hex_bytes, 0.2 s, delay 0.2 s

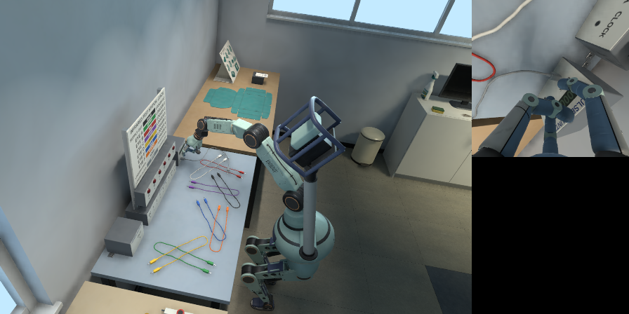R -184 1160 1501, -42 90 7, -89 -43 16, 32, tips 0 27 107, 19 11 147, -20 11 147. Base. Camera 1236, 6 61 79, 100 -10 0

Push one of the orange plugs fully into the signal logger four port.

9316C171086777B97DC6E800800800800800800800800800800800800
